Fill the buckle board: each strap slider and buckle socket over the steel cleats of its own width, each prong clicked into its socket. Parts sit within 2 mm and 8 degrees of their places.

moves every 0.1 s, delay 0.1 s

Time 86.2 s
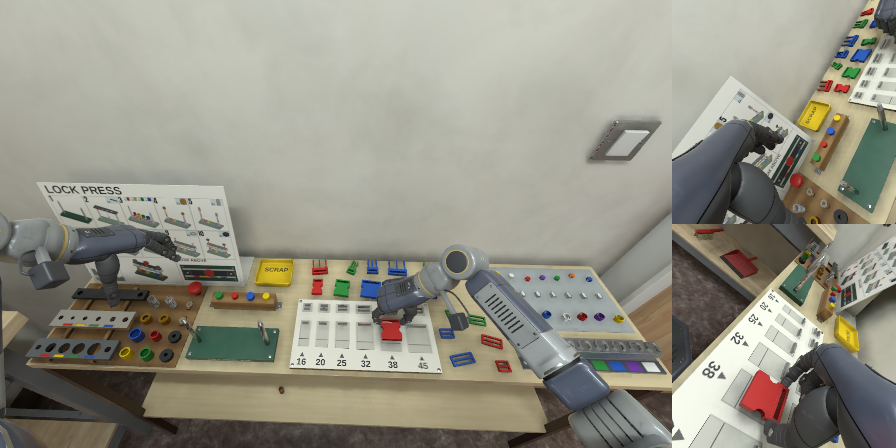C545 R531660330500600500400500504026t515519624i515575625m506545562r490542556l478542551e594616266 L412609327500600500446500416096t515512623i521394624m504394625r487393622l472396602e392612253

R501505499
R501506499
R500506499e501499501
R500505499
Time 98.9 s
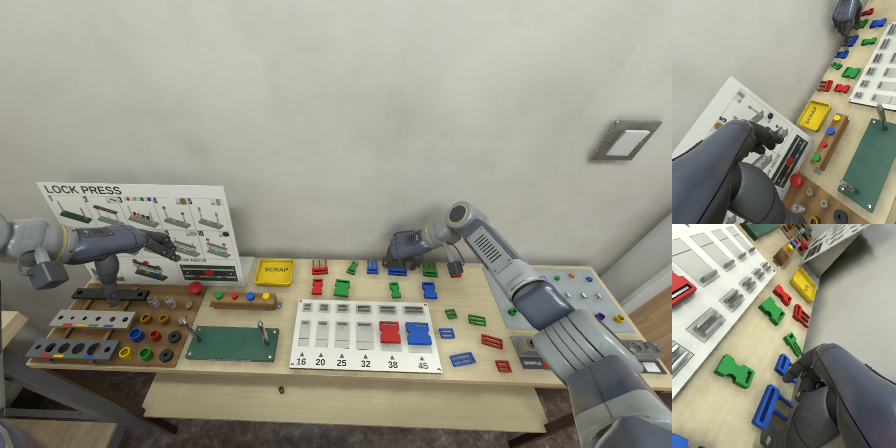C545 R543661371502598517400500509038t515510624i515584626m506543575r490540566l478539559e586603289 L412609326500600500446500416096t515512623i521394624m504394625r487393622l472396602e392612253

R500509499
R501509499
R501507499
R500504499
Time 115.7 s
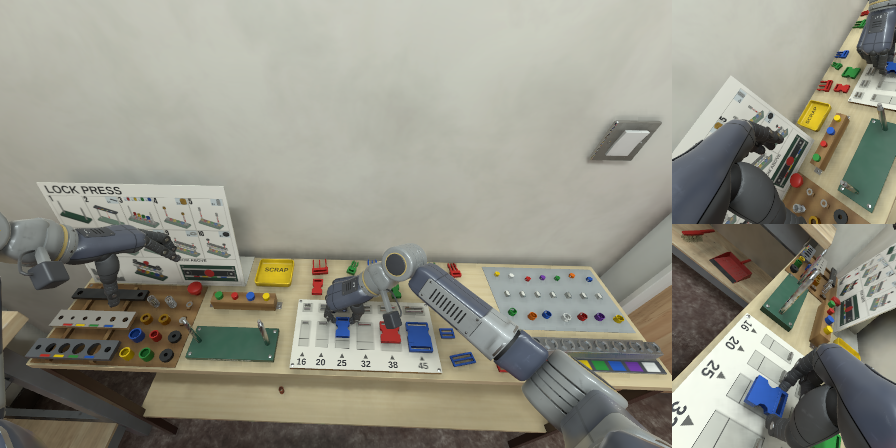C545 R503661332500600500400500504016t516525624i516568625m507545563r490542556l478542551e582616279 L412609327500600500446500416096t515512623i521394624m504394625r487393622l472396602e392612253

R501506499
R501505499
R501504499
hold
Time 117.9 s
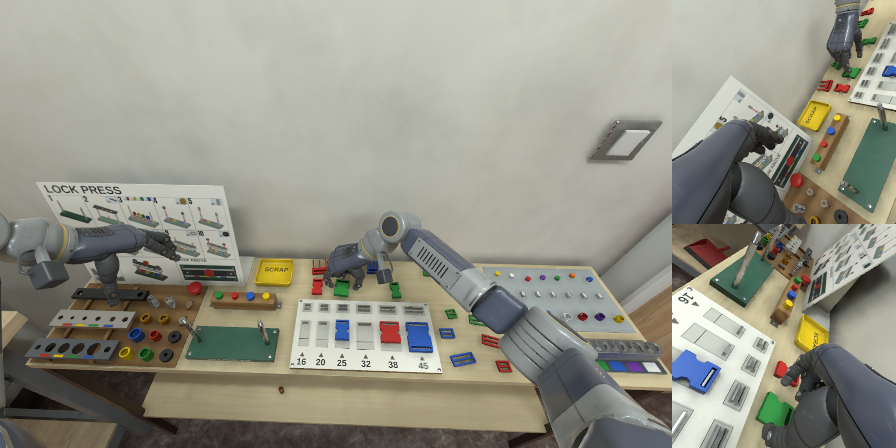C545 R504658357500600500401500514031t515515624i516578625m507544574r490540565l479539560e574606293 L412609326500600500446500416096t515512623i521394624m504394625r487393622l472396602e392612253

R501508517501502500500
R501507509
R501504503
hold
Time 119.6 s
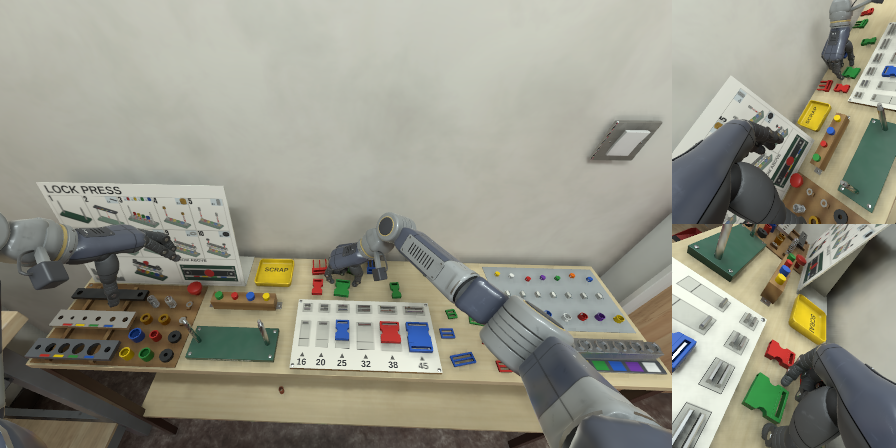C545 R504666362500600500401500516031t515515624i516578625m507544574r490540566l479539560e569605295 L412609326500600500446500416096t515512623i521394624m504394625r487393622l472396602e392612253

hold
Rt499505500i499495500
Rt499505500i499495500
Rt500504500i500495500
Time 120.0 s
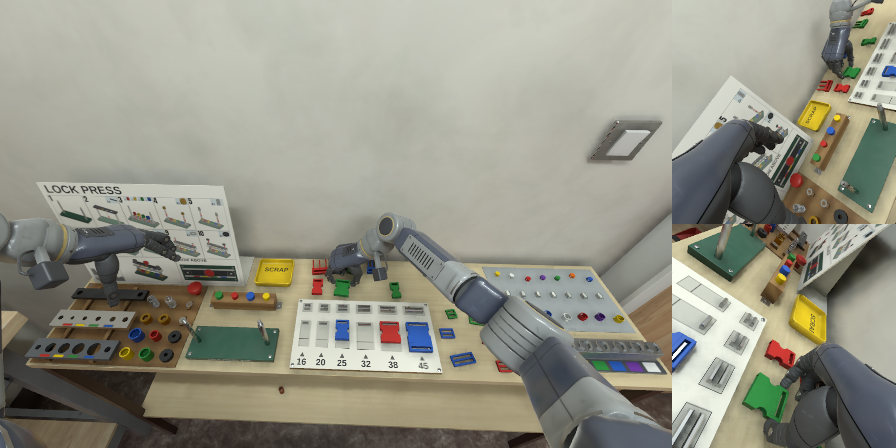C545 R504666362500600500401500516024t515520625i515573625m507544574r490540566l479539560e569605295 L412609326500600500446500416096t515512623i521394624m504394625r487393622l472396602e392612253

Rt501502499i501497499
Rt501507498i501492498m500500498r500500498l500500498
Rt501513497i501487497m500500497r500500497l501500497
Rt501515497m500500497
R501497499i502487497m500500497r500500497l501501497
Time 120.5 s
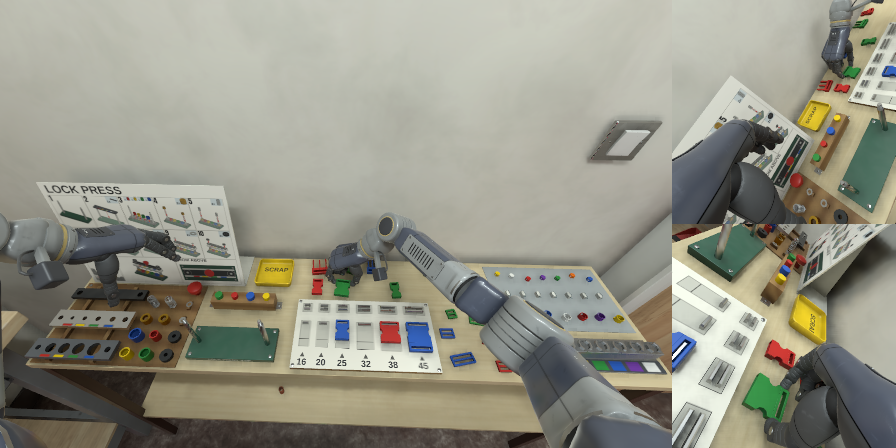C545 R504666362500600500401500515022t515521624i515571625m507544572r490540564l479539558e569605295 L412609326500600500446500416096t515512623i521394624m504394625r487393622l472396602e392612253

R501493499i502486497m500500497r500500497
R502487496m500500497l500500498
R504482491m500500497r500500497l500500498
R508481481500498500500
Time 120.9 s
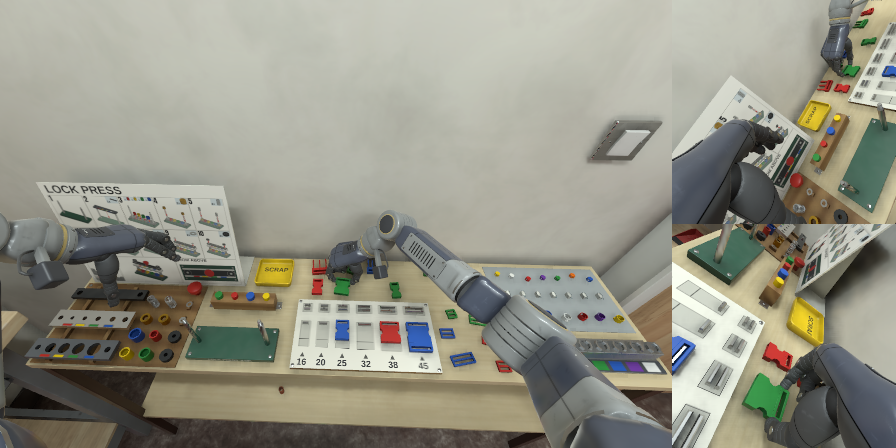C545 R504663362500600500401500515021t515521624i515571625m507544568r490540561l479540555e570605295 L412609326500600500446500416096t515512623i521394624m504394625r487393622l472396602e393612253

R512483472500497500500m500500497r500501497l500501498
R515488465500496500500
R516493461499496500500m500500497l500501498e524511477
R516498460499496500500m500501498r499501499e522511475
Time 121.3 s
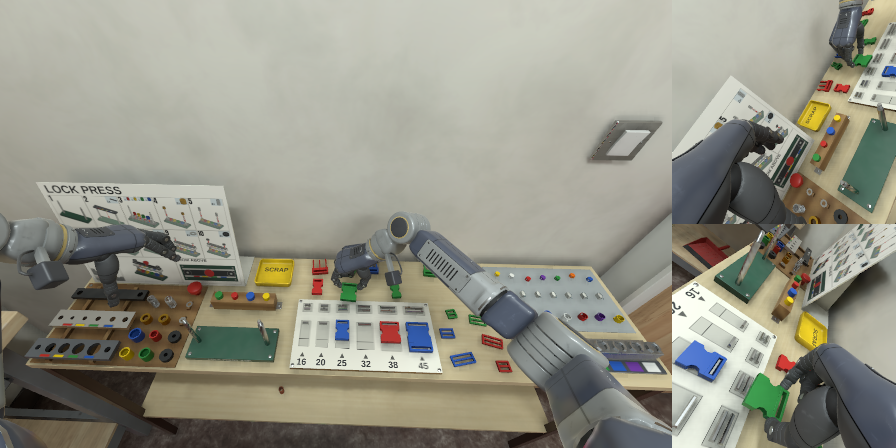C545 R508656351500600501401500512021t515521624i515571625m507544565r490541558l479541553e580608288 L412609326500600500446500416096t515512623i521394624m504394625r487393622l472396602e392612253

R516501462500495500500
R513505468499496500500
R510508475499497500500r500501499l500501499
R506508485
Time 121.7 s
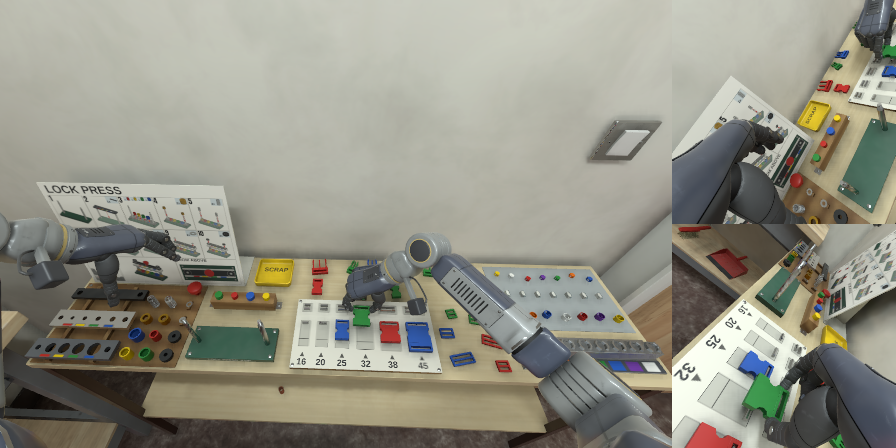C545 R515657335500600501400500506022t515521624i515571625m507545563r490541557l478541551e588614276 L412609327500600500446500416096t515512623i521394624m504394625r487393622l472396602e392612253

R503507493
R502504497
hold
hold
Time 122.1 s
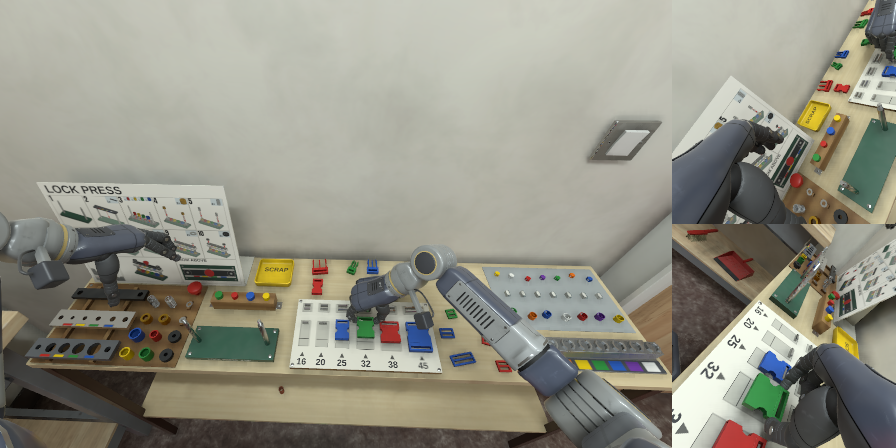C545 R516660331500600500400500504022t515521624i515571625m507545563r490542556l478542551e588617272 L412609327500600500446500416096t515512623i521394624m504394625r487393622l472396602e392612253

R500502499500499500500
R500505499
R500506499
R500506499
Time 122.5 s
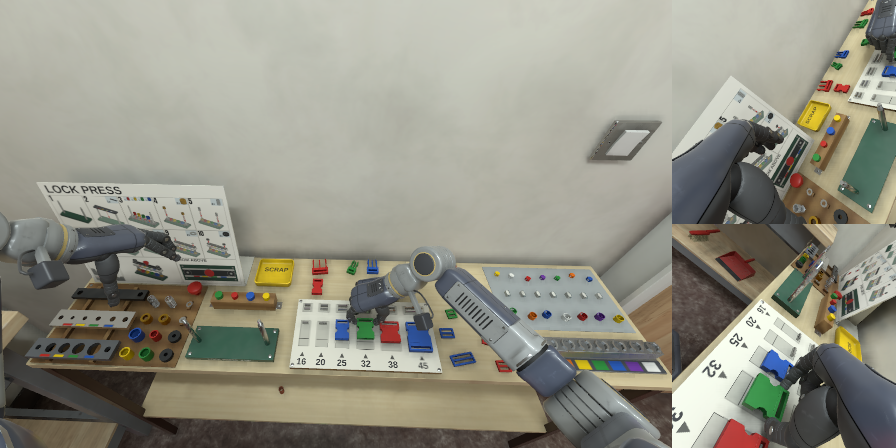C545 R516661331500600500400500503022t515521624i515571625m507545563r490542556l478542551e588617272 L412609327500600500446500416096t515512623i521394624m504394625r487393622l472396602e392612253

R500505499
R501504499
R501503499
hold
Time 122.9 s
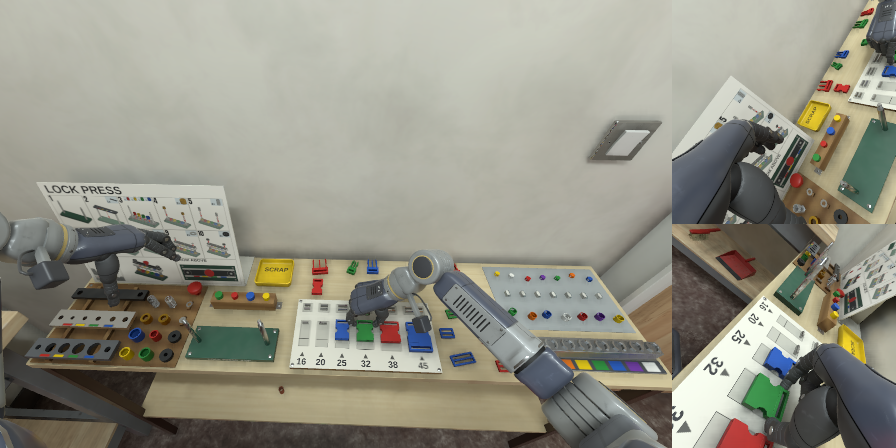C545 R516664331500600500400500503022t515521624i515571625m507545563r490542556l478542551e587618271 L412609327500600500446500416096t515512623i521394624m504394625r487393622l472396602e392612253

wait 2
Rt500507499i501493499
Rt500499500i500499500
R501500499t500498500i500501500
Rt500497500i500503500
Rt500497500i500504500
hold
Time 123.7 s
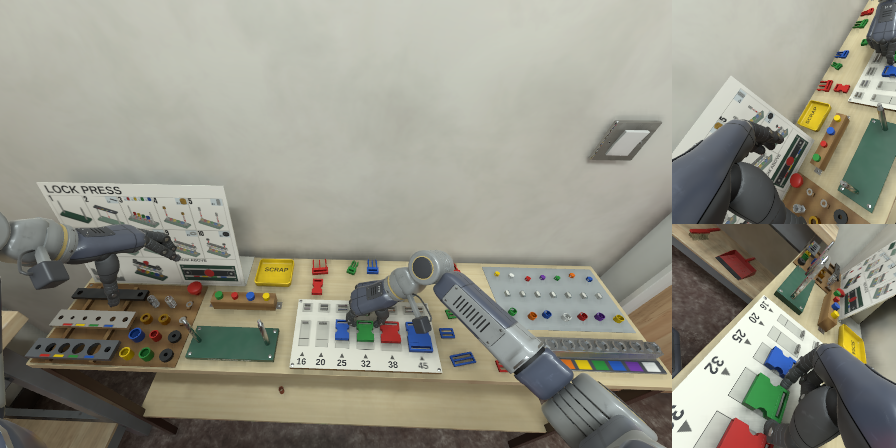C545 R516664331500600500400500503025t515519624i515573625m507545563r490542556l478542551e587618271 L412609327500600500446500416096t515512623i521394624m504394625r487393622l472396602e392612253

Ri500501500
hold
Rt500497500
hold
R501499499
R501499500t500497500
R501499502t501496500
R501499504
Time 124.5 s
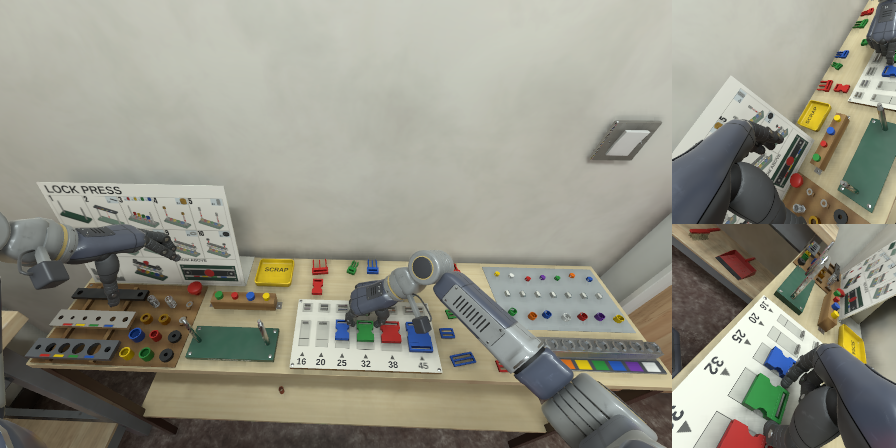C545 R516664331500600500400500503027t515518624i515575625m507545563r490542556l478542551e587618271 L412609327500600500446500416096t515512623i521394624m504394625r487393622l472396602e392612253

R501498506
R502498508t499497500
R502495507
R501490503
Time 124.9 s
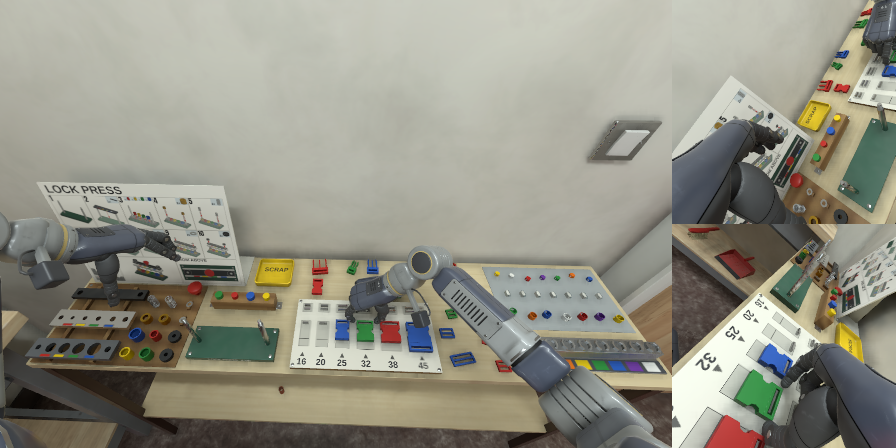C545 R516663334500600500400500503028t517517624i515575625m507545563r490542556l478542551e587616274 L412609327500600500446500416096t515512623i521394624m504394625r487393622l472396602e392612253

R497485504501500500500i500501500m500500501
R490482511503499500500t499501500m500499505r500498503l500499501e498489517
R482485521506497500500i500501500m500498507r500498506l501498505e492486524
R475491531508497500500i500501500m500499507r500499505l500498504e483486528
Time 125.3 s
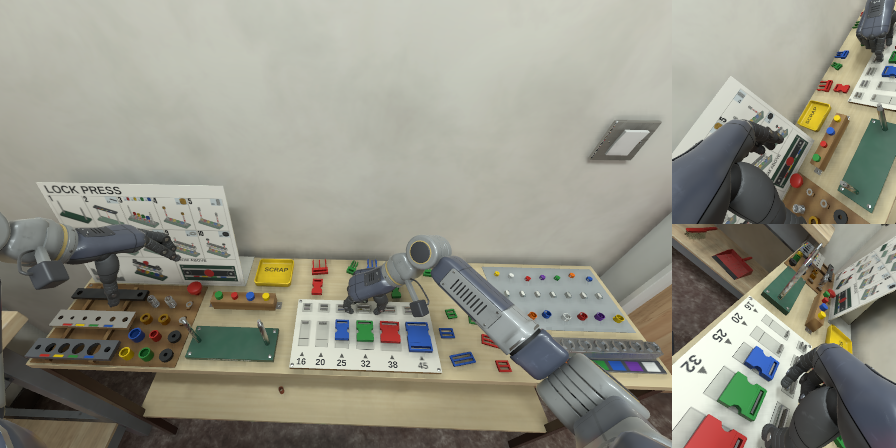C545 R514658337500600502400500503031t515514624i515576625m507545565r490542557l478542551e586613278 L412609327500600500446500416096t515512623i521394624m504394625r487393622l472396602e392612253

R471496536509497500500m500500506r500500503l501498506e477486529
R470498537510496501500r500500502e474486527
R471500537511496501500r500500502l501500504
R471501537511497501500m500500501r500500502l500500502
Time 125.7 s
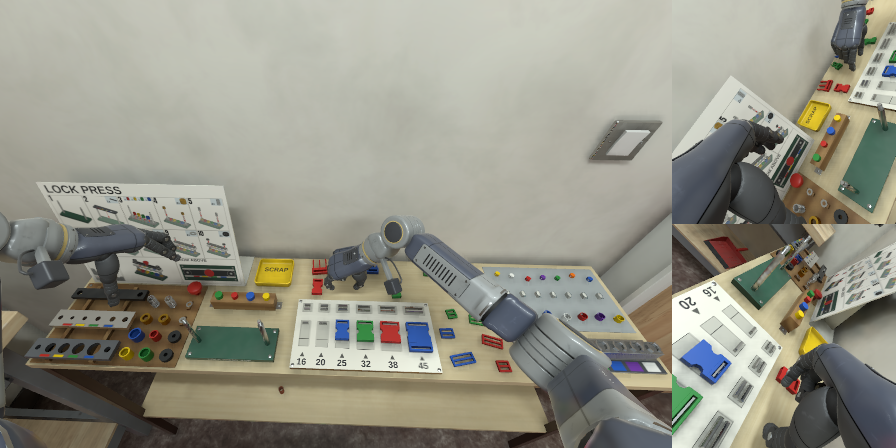C545 R502655353500599515400500497030t515516624i515577625m507544573r490540562l479539557e577607291 L412609326500600500446500416096t515512623i521394624m504394625r487393622l472396602e392612253

R474505533509497501500r500500502
R479509526508497501500r500500502
R486511519506498501500r500500502
R493511511504499500500
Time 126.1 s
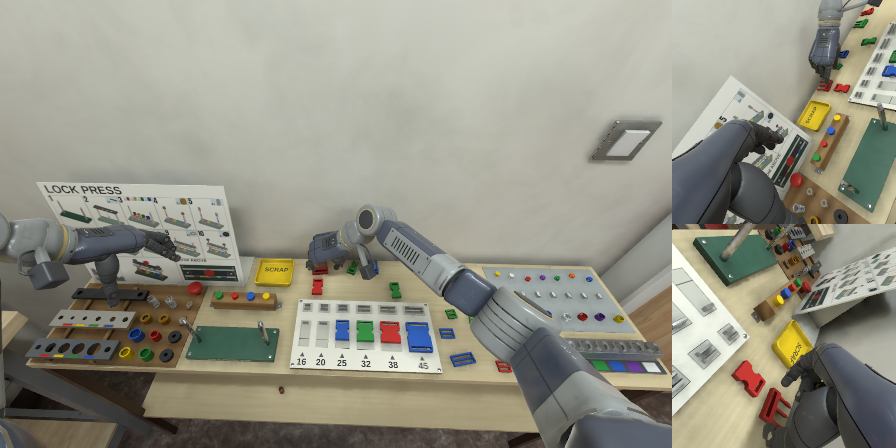C545 R490657368498596527400500492030t515516624i515577625m507544574r490540565l478539559e564603299 L412609326500600500446500416096t515512623i521394624m504394625r487393622l472396602e393612253

R497507505
hold
hold
hold
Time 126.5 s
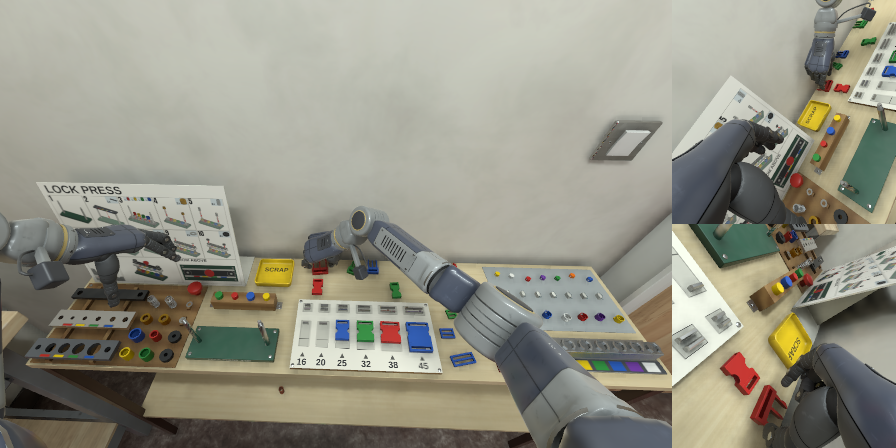C545 R488661372497595530400500491030t515516624i515577625m507544574r490540566l478539559e559602300 L412609326500600500446500416096t515512623i521394624m504394625r487393622l472396602e393612253

R501500499
hold
hold
R501503499t500497500i500504500
R501508499
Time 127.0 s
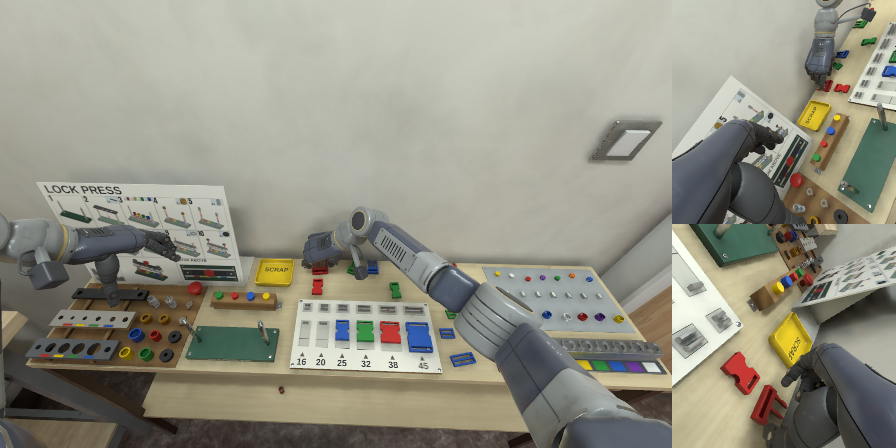C545 R488661372498595530400500491030t515516624i515577625m507544574r490540566l478539559e559602300 L412609326500600500446500416096t515512623i521394624m504394625r487393622l472396602e393612253

R500510498501501500500
R501508498
R501506499i500501500
R501505499
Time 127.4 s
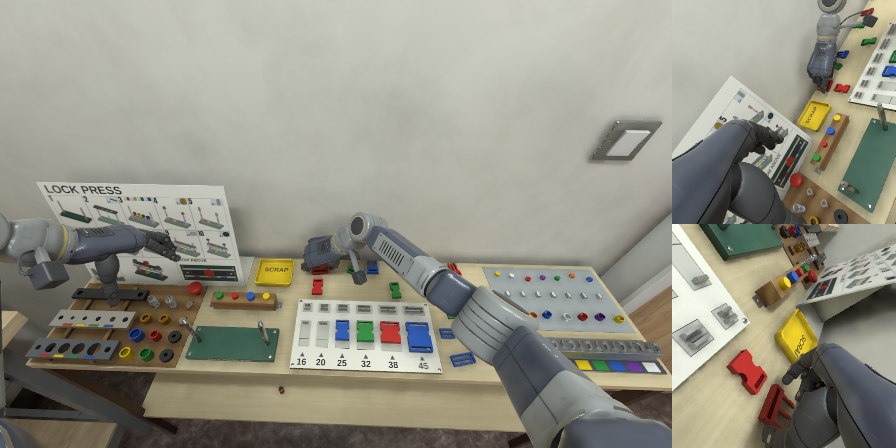C545 R488665372498595531400500492034t515513624i515581625m507544574r490540566l478539559e558603299 L412609326500600500446500416096t515512623i521394624m504394625r487393622l472396602e393612253

hold
hold
hold
Rt500506500i500495500
hold
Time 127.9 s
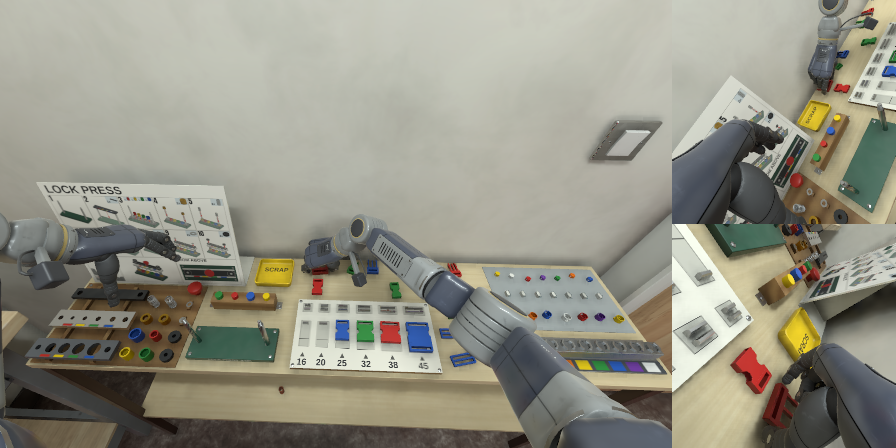C545 R488666372498595531400500492035t515513624i515581625m507544574r490540566l478539559e557604299 L412609326500600500446500416096t515512623i521394624m504394625r487393622l472396602e393612253

Ri500495500
Rt500504500i500495500
Rt500499500i500499500
Rt501505500i501495500m500500499r500500499
Rt501511499i501490499m500500497r500500497l501500497
Rt501514498i501487498
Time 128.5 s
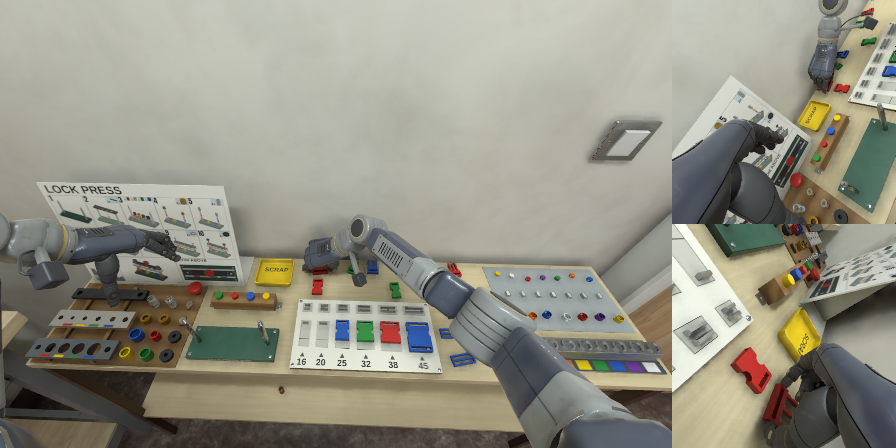C545 R488666372498595531400500492028t515517624i515576625m507544574r490540566l478539559e557604299 L412609326500600500446500416096t515512623i521394624m504394625r487393622l472396602e393612253

R501497499m500500497r500500497
R501494499t501515497i502485497m500500497r500500497l501501497
R502488496m500500497
R505482492m500500497r500500497
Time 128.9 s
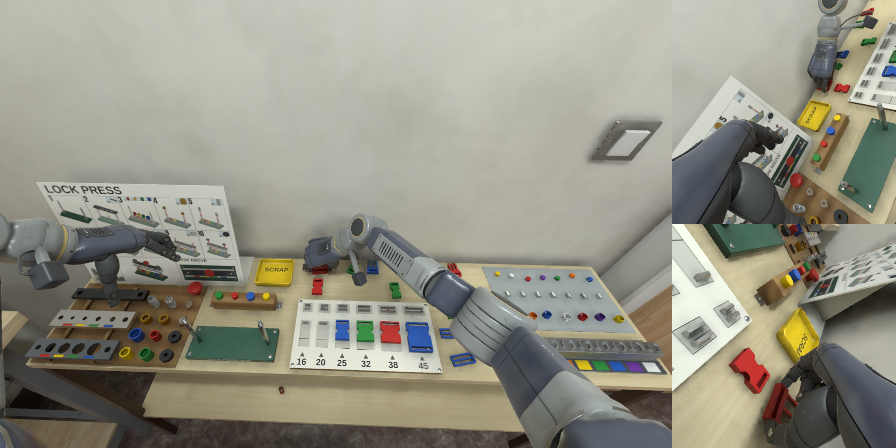C545 R488665372498595531400500492025t515519624i515575625m507544570r490540562l479539556e558604299 L412609326500600500446500416096t515512623i521394624m504394625r487393622l472396602e393612253

R512479484m500500497r500500497l500500498e526501495
R519479473500501500500e536506488
R524483463499502500500m500500497r500501498l500500498e540513478
R527488458499503501500e538517471
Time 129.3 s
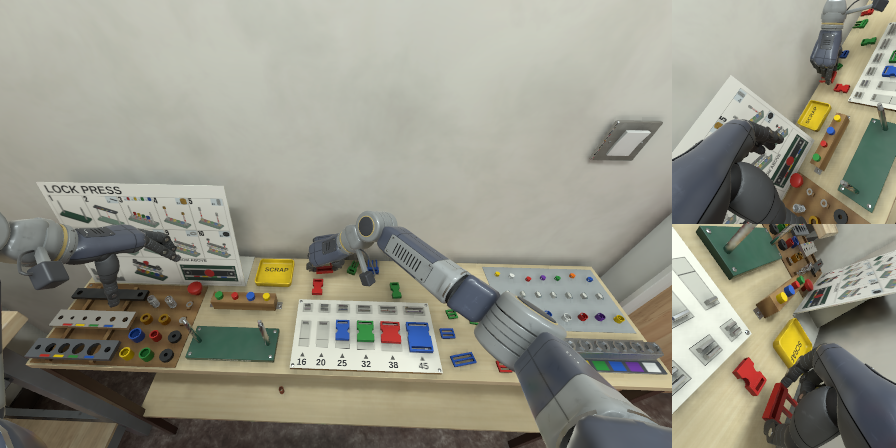C545 R493657365498595532400501493025t515519624i515575625m507544566r490540559l479540553e569605295 L412609326500600500446500416096t515512623i521394624m504394625r487393622l472396602e393612253

R529494457e534518465
R530498456500502500500m500501498r499501499l500501499e529519461
R530500456500503499500e525519458
R530501455e520518455
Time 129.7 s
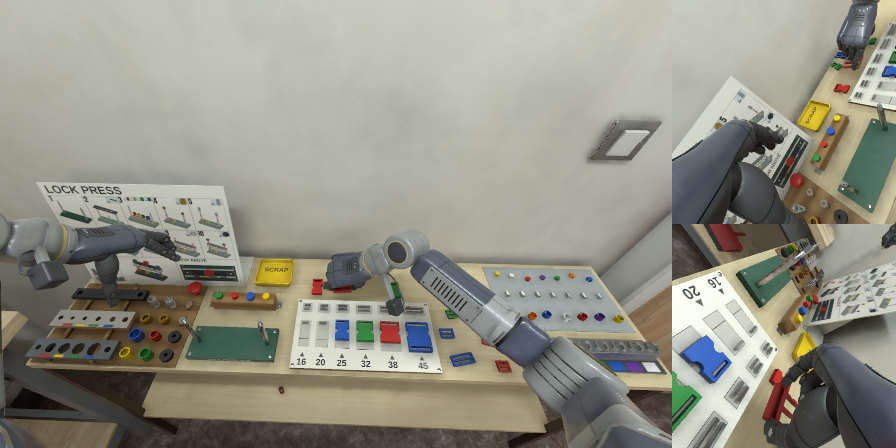C545 R506654345499595532400500497025t515519624i515575625m507544563r490541557l479540551e587615275 L412609326500600500446500416096t515512623i521394624m504394625r487393622l472396602e392612253

R530501455499502500500r500501499l500501499e516517451
R530500456499502500500e512515448
R529501456499502499500e508512446
R529503457499502499500e506508444
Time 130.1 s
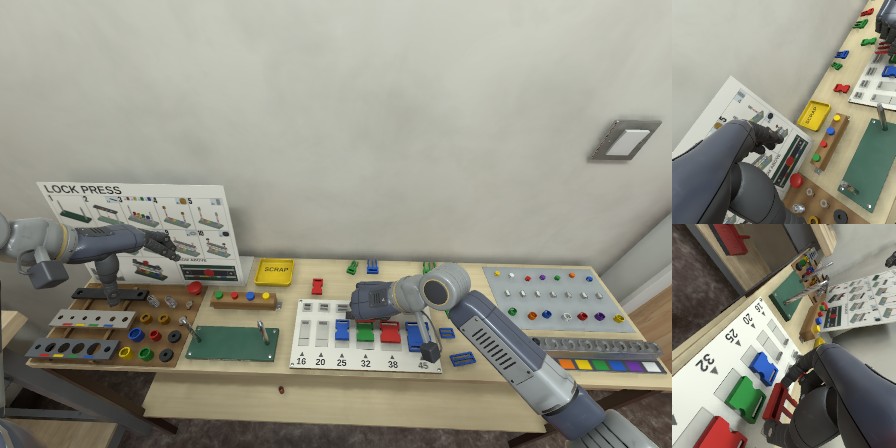C545 R517654328500595532400500500026t515519624i515575625m507545562r490542556l478542551e592621257 L412609327500600500446500416096t515512623i521394624m504394625r487393622l472396602e392612253

R526507461499502500500e507502449
R520511469499502500500
R515513478
R509513487
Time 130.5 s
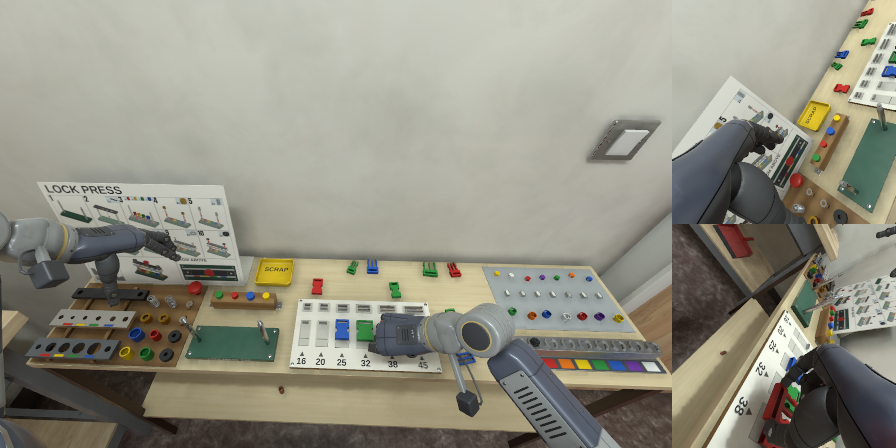C545 R528656312501595532400500504025t515519624i515575625m507545562r490542556l478542550e595623235 L412609327500600500446500416096t515512623i521394624m504394625r487393622l472396602e392612253

R504510494
hold
hold
hold
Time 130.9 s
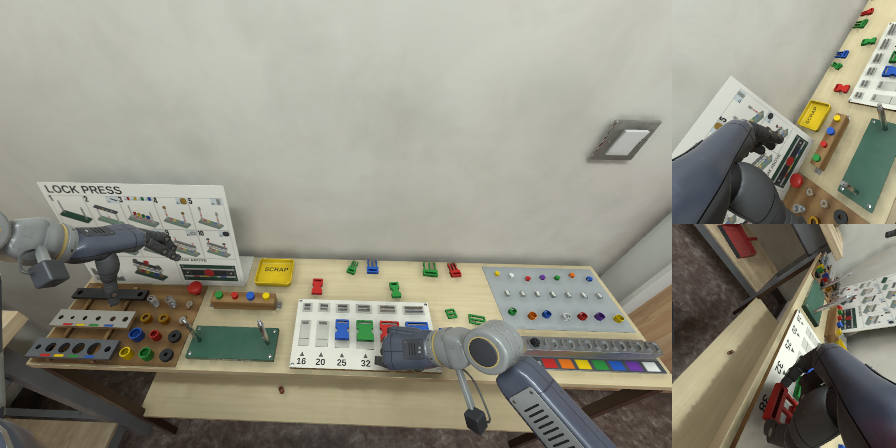C545 R530660308501595531400500504025t515519624i515575625m507545562r490542556l478542550e596621230 L412609327500600500446500416096t515512623i521394624m504394625r487393622l472396602e392612253

R501503499
R501507499500501500500
R500508500
R500507500
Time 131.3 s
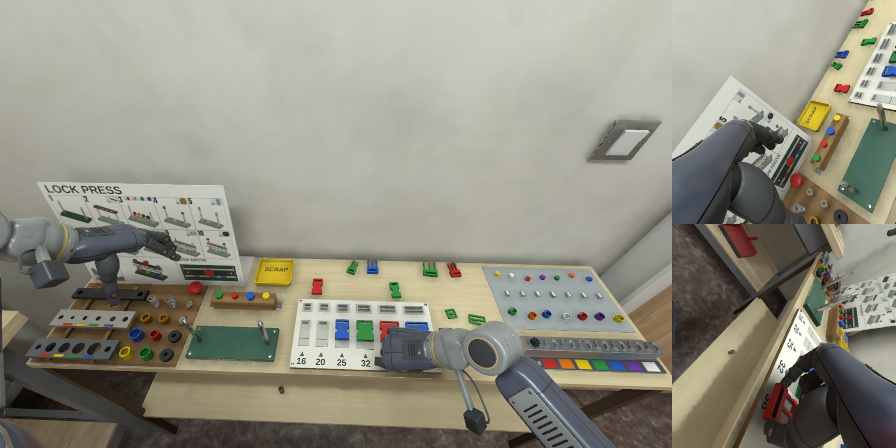C545 R530662308502595531400500504025t515519624i515575625m507545562r490542556l478542550e596621230 L412609327500600500446500416096t515512623i521394624m504394625r487393622l472396602e392612253

R500504502
R501501505
R501500508
R501500509
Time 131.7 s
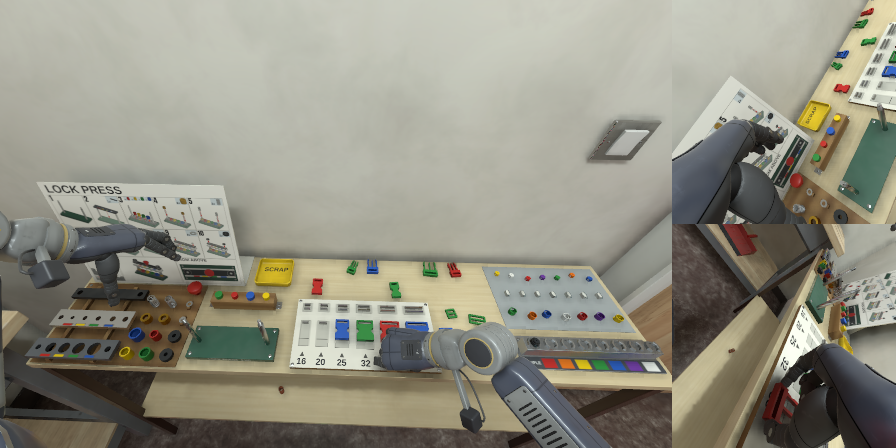C545 R530664310502595531400500505025t515519624i515575625m507545562r490542556l478542550e595622231 L412609327500600500446500416096t515512623i521394624m504394625r487393622l472396602e392612253

R500499506
hold
R501500499
hold
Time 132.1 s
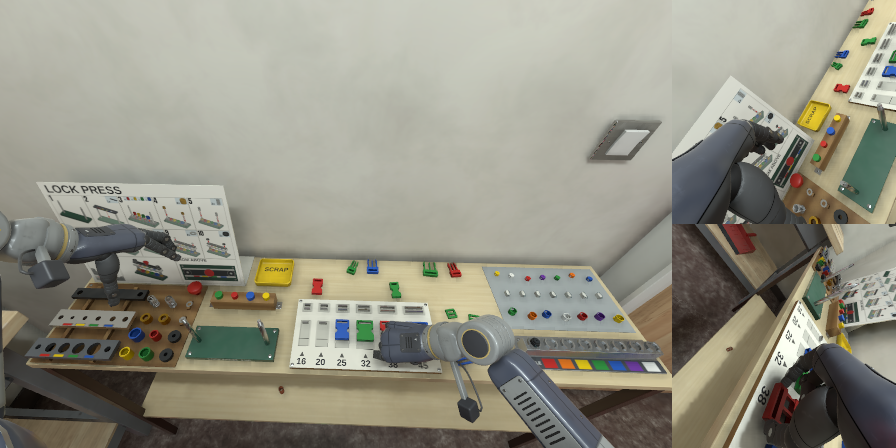C545 R530664313502595531400500505026t515519624i515575625m507545562r490542556l478542550e595622233 L412609327500600500446500416096t515512623i521394624m504394625r487393622l472396602e392612253

Rt501512498i501488498r500501500
R500500500t500504499i500495499
Rt500499500i500501500r500499500
Rt500498500i500502500r500499500
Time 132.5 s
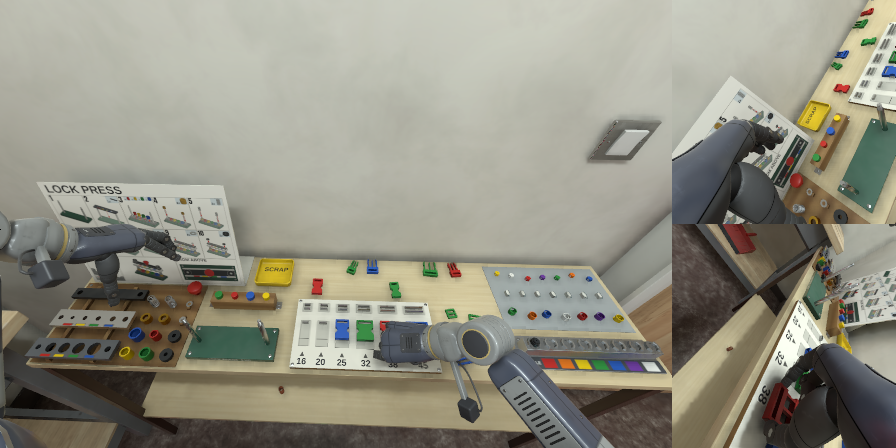C545 R530664313502595531400500505027t515518624i515575625m507545562r490543556l478542550e595622233 L412609327500600500446500416096t515512623i521394624m504394625r487393622l472396602e392612253

Rt500497500i500503500
Rt500496500i500504500
R501499498m500500501l500500501
R501499495497500500500m500499505r500498503l500499503
R500499491494500500500m500498507r500499506l501497504e498501503
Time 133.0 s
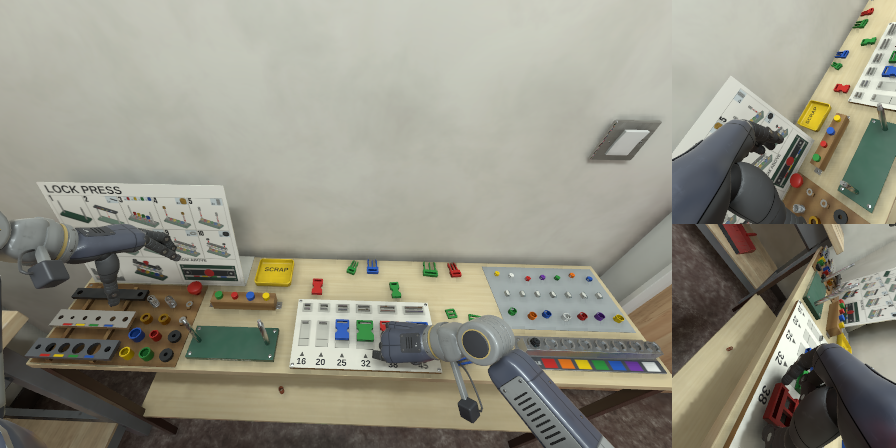C545 R531664312502595530400500505034t515514624i515580625m507545563r490542556l478542551e595622233 L412609327500600500446500416096t515512623i521394624m504394625r487393622l472396602e392612253

R500499490492500500500m500498508r500499505l500499504e497501504
R500499490492500501500m500500506l500499503
R500499493495500501500m500501504r500500502l500500502
R500500497498500500500m500501503r500500502
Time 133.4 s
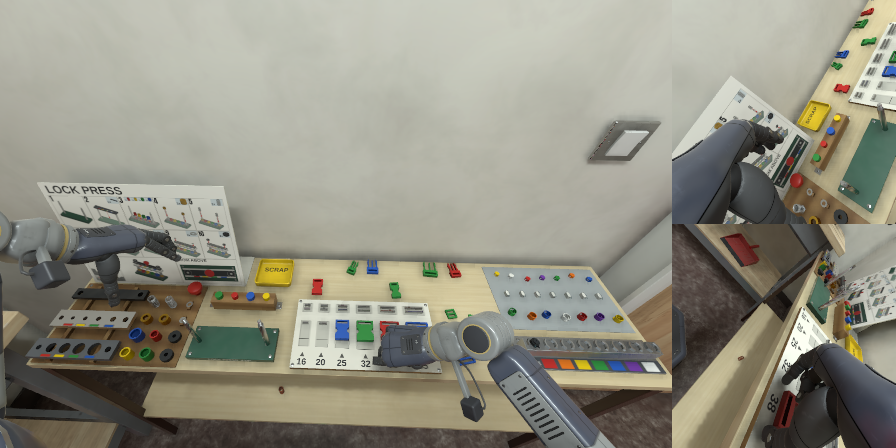C545 R530664308501598520400500505033t515513624i515580625m507543572r490540562l478539556e594623234 L412609327500600500446500416096t515512623i521394624m504394625r487393622l472396602e392612253

Rr500500502l501500502
Rr500500502
R501499499r500500502
Rr500500502l500500502
R501500499499500500500t500508500i500492500
R501500499496500500500t500512500i500488500
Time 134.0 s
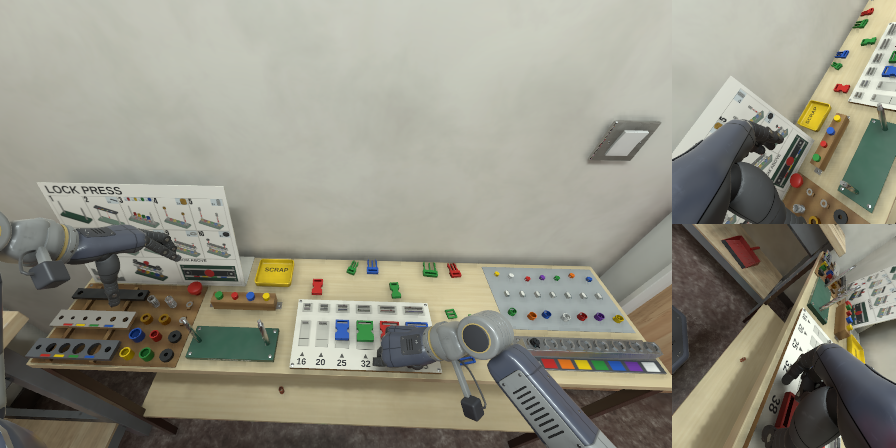C545 R530664308501598519400500505034t515513624i515580625m507544574r490540565l479539558e594623235 L412609327500600500446500416096t515512623i521394624m504394625r487393622l472396602e392612253

R500500500494500500500t500512500i500488500
R500500500494499500500t500502500i500497500
R501500500494499501500t501506499i501493498m500500498r500500498l500500499
R501499500494500501500t500502500i500498500m499500500r499500500l501500500
